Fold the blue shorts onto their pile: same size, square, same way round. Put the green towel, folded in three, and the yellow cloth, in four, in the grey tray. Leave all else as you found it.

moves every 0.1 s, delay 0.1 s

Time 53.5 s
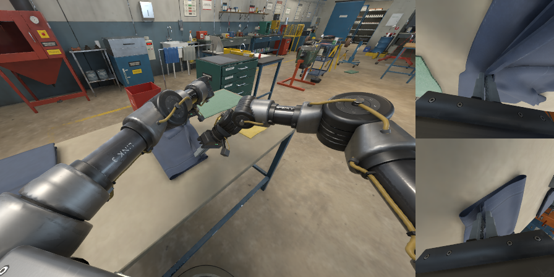C540 R489613351438579498435447445006e579542310 L467613413468590531424495436005e472549332 E512540

hold
R501500500
L500500500500500500500
hold
hold
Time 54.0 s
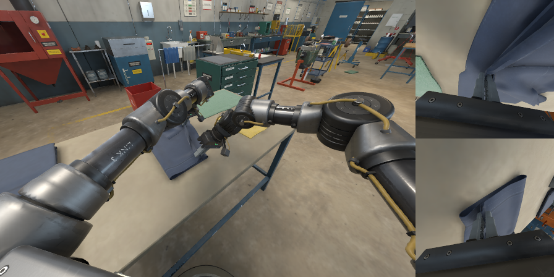C540 R490613351438579498435447445006e579542310 L467614413468590531424495436004e472549332 E512540

hold
hold
R500498500499500500524 L500499500500500500526
R501497500 L500499499
R501495501 L500499498
R502495501 L499499497
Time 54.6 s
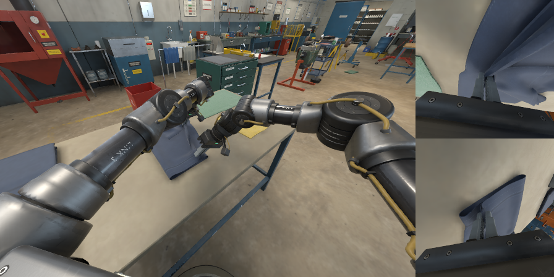C540 R490613351438579497435447446019e579542310 L467613413468590530424495436020e471548332 E512540

hold
hold
hold
hold
hold
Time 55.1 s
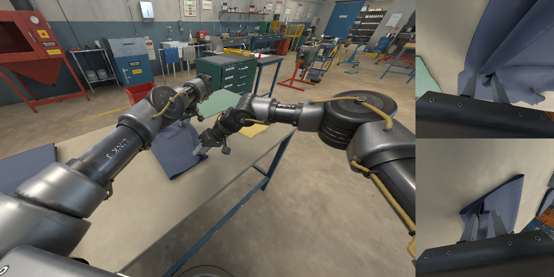C540 R490612352438579497435447446030e579541310 L467613412468590531424495436030e470547333 E512540

hold
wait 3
R503497501 L502503501502500498500
R506493503 L506502504506500496500
R511489505 L511501508511500493500
R514486505 L516500511514500491500
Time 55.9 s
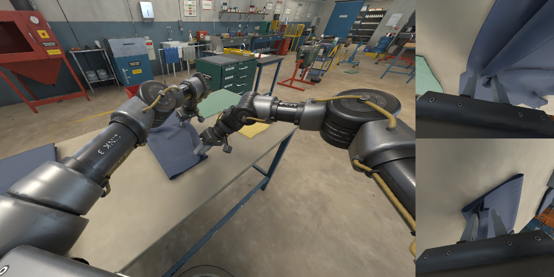C540 R492610353438579497435447446030e580540310 L469614414472589537424503436030e461543334 E512540

R522481504501500500500 L521498513515499489500e466495505
R528475502501500499500 L524495512514499490500
R534473500501502496500 L522488506511500493500
R537473498501504494500 L519480497507500496500
R540474497502506491500 L512471487
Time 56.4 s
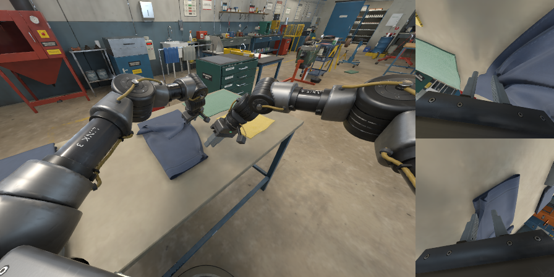C540 R506598354442581500431451447030e590530305 L479610417483582555426527438030e451539335 E512540

R541476496502508489500 L505466479499499500500
R537483492500509489500 L491470473495497500500
R530490489499509491500 L477478470491493499500e482471493
R526495489498509492500e510482488 L467485469489490498500e479467491
R525496489498509492500 L464486468488489497500e479464488
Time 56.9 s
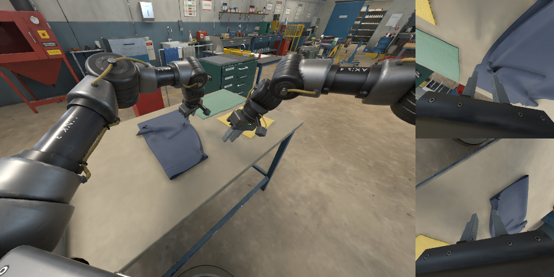C540 R524591350456590508417463458030e598518299 L474597405481586546432522430030e444525333 E512540

R526495488498509492500 L464485466487489497500e478467487
R526495486498509492500 L464484465487489497500e478469486
R525495487498509492500 L465485466488489497500e478473487
R525496488498508492500 L465485467488489497500e477475486
R525496488498508492500 L465485467487490497500e477479486
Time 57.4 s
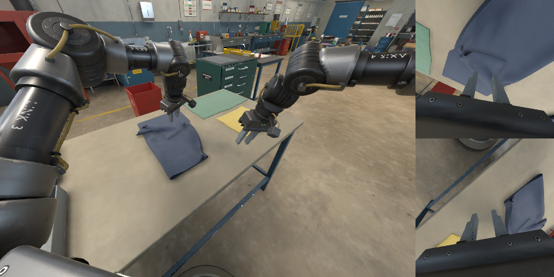C540 R537588344470595511407474472030e602511293 L457589388480595525447511416030e432511326 E512540

R525495487497509492500 L466485467488490497500e478479485
R524495486497509493500 L465488467490489496500e473482484
R522496485497509494500 L464492468493488496500e465487484
R521498484497509495500 L462496470495488496500e457494484
R519497485497508495500 L462499471497489495500e453498483
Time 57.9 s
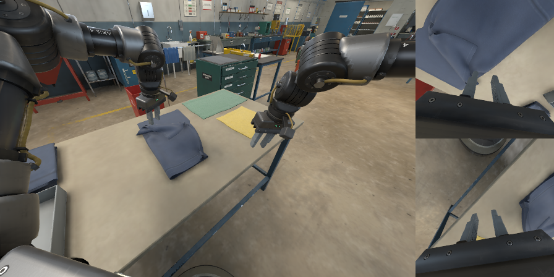C540 R548586337483598510402484488030e606506288 L439584372483598508464501407030e416503318 E512540

R519498484496508495500 L462500471498489495500
R518498483496509496500 L463500471499489495500
R519498483496509496500 L462499471499488495500
R519498484497508496500 L463500472499488495500e459500472
R519498484497508496500 L463500472498489496500e462500470
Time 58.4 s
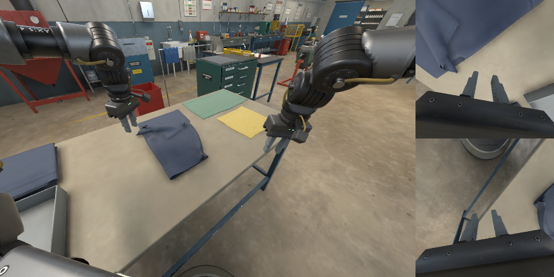C540 R558585329491599506400491503030e610503284 L421584358491600503483502401030e392504306 E512540

R519498483496509496500 L463500471498489496500e461505470
R519497483496509496500 L463499471498489495500e460512471
R518498484497508496500 L464500473499489495500e462514470
R514498487497507496500e503493492 L470500477499491496500
R511498490498505497500e499491493 L478500483499493498500
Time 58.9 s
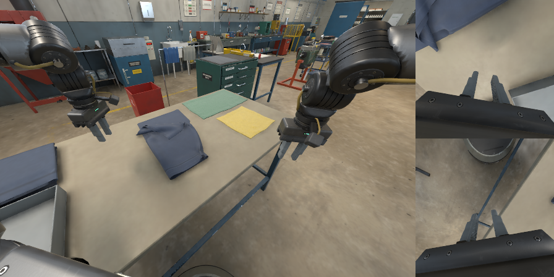C540 R567584322499600501402498518030e614501280 L403584344499600501502501400030e373509291 E512540

R506499495 L488500491499496499500
R503500498499501500500
hold
hold
R500500500
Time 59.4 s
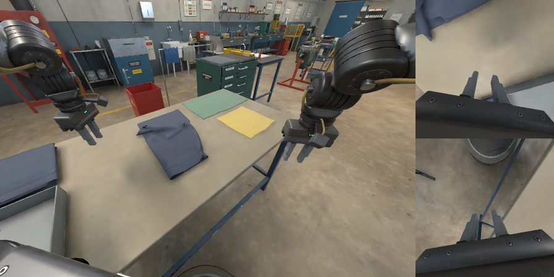C540 R568584320500600500402500521030e613500278 L400584342500600500505500400030e370511289 E512540

B500500497
B500500488
B500500475
R502501500 L502499501 B500500462
B500500450
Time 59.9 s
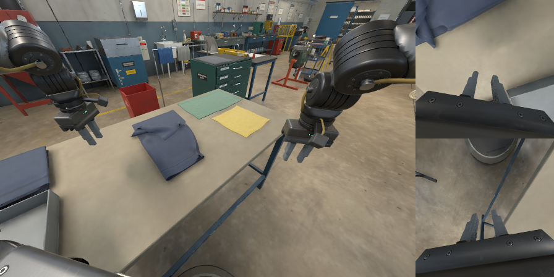C540 R569584320500600500402500521030e614500279 L400584342500600500505500400030e371511289 E512540

R502500499 B500500441
L502500500 B500500434
B500500428
B500500423
R501500499 L501499500 B500500421
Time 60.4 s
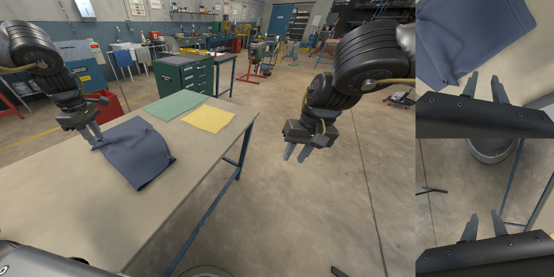C540 R569584320500600500402500521030e614500278 L401584342500600500505500400030e371511289 E512540

B500500422
B500500426
B500500431
B500500438
R499500500 B500500448
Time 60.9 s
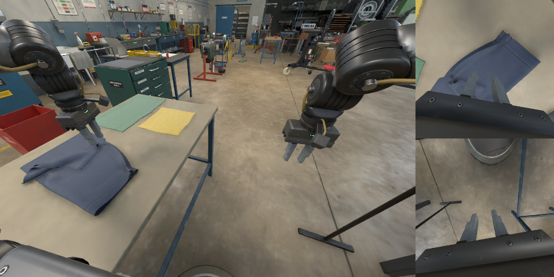C540 R569584320500600500402500521030e612500281 L401584342500600500505500400030e369510286 E512540

L499500499 B500500458
R499500501 B500500470
L498500499 B500500483
R498499501 L497500499 B502500495
B510500501
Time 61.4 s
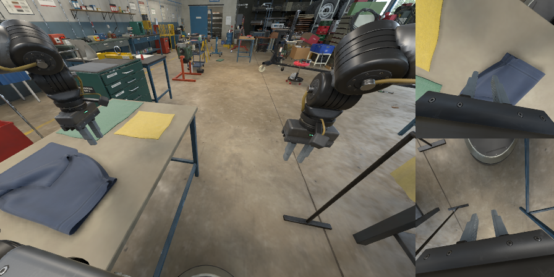C540 R569584320500600500402500521030e613500279 L400584342500600500505500400030e370511289 E512540

R499500500 B523500502
B536500501
B546500501
B555500501
B561500501
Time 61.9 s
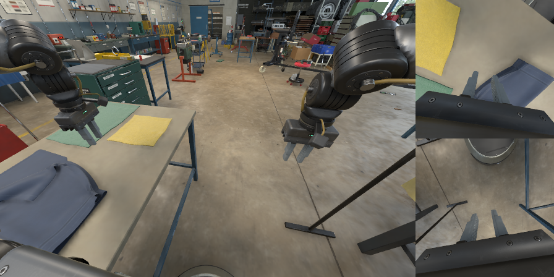C540 R568584320500600500402500521030e613500279 L400584342500600500505500400030e370511289 E512540

B564500500
B566500500
B564500501
B557500501
L500499498 B551500501
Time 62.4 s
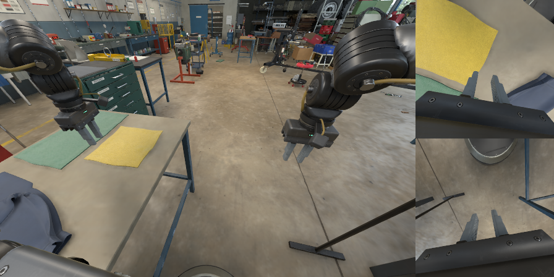C540 R568584320500600499402500521030e613500278 L400584341500600499505499400030e370511288 E512540

B541500500
B528500500
B516500500
B505500503
B500500510
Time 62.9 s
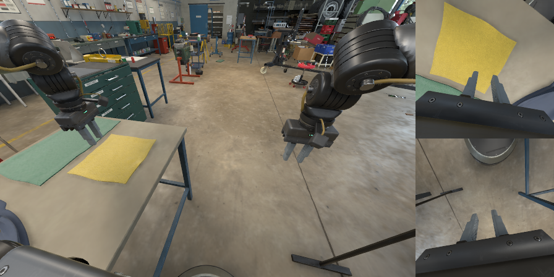C540 R568584320500600499402500521030e613500278 L400584341500600499505499400030e370511288 E512540

B499500522
R499500501 L499500499 B500500535
Le500498497 B500500547
R498500501 L498501500 B500500557
B500500564
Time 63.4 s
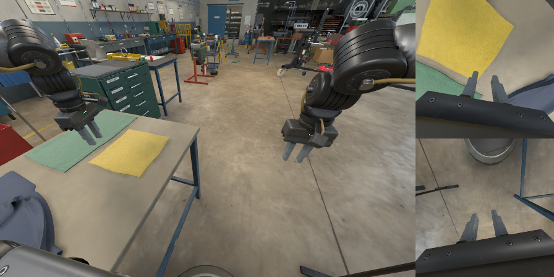C540 R568584320500600500402500521030e613500278 L400584341500600500505500400030e371510288 E512540

L499499498 B500500572
B500500576
B500500578
R499500500 B500500578
B500500577
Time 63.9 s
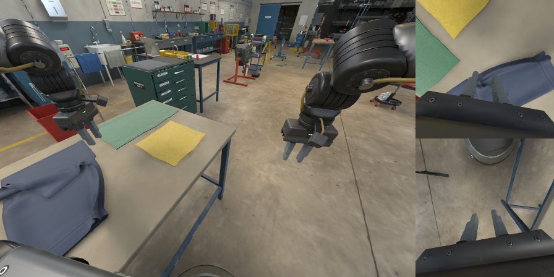C540 R568584320500600500402500521030e613500279 L400584341500600500505500400030e370510288 E512540

B500500573
B500500568
B500500559
B500500550
R502500499 B500500538
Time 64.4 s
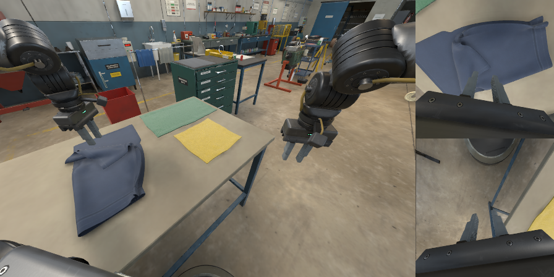C540 R568584320500600500402500521030e613500279 L400584341501600500505500400030e371510288 E512540

B500500527
L502500501 B500500514
R502500500
hold
L501499500
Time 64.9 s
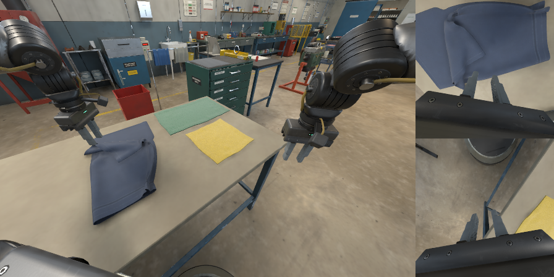C540 R568584320500600500402500521030e613500279 L400584342500600500505500400030e371510288 E512540

hold
hold
hold
hold
L502505501500500500510
L504512502501500500500
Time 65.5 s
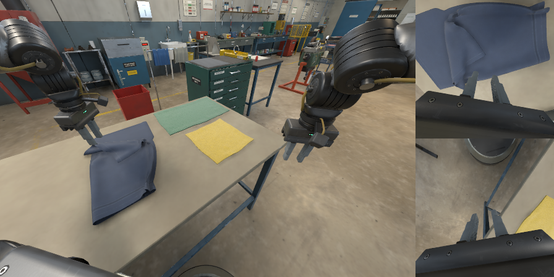C540 R568584320500600500402500521030e613500279 L400584342500600500505500400030e371510289 E512540

L506520504502499500500
L507526505502499500500
L508528506502499500500
L508529506502499500500
L508529506502498500500
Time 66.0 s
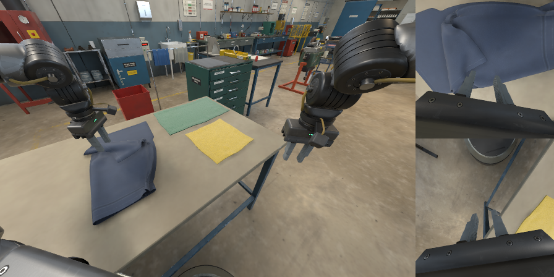C540 R569584320500600500402500521030e613500279 L403594344500600502506502400040e370515292 E512540

L508529505502499500500
L506529504502499500500e498518510
L504528502e496522509
L502524501e495520506
L501517500e496516504
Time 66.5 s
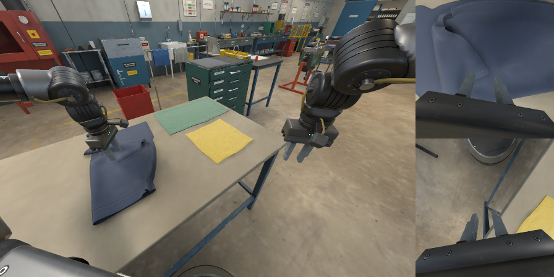C540 R568584320500600500402500521030e613500279 L406610346500600505509505400040e369525298 E512540

L500509500
hold
hold
hold
L500503500
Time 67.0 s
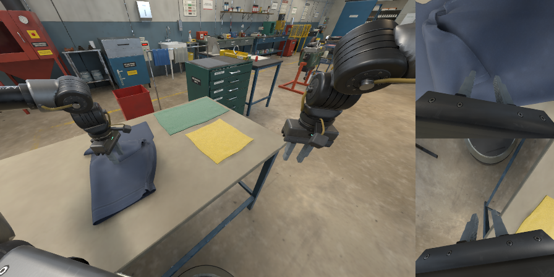C540 R568584320500600500402500521030e613500279 L406613346500600505509505400040e369527298 E512540

L500507500
L500509500
L500507500
L500504500
hold
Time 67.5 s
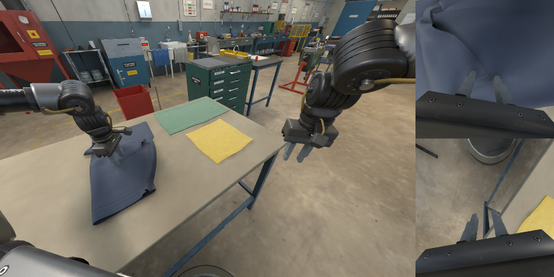C540 R569584320500600500402500521030e613500279 L406617346500600505509505400040e369529299 E512540

hold
hold
L500502499
L500503499
hold
L499501500
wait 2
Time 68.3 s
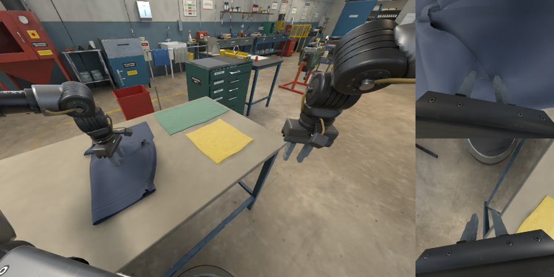C540 R568584320500600500402500521030e613500279 L406617346500600505509505400040e368529299 E512540

hold
L500501501500500500490
L500501502500500500490
L500501503500500500490
L499501503500500500495
L499501503
L500501503
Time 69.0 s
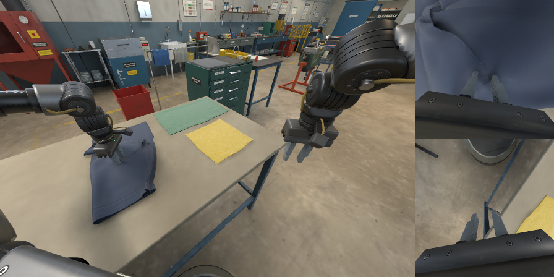C540 R568584320500600500402500521030e613500279 L406617347500600505509505400030e369529300 E512540

L500501502
hold
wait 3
L500501502500500500490
L500501503500500500490
L500501504501500500490
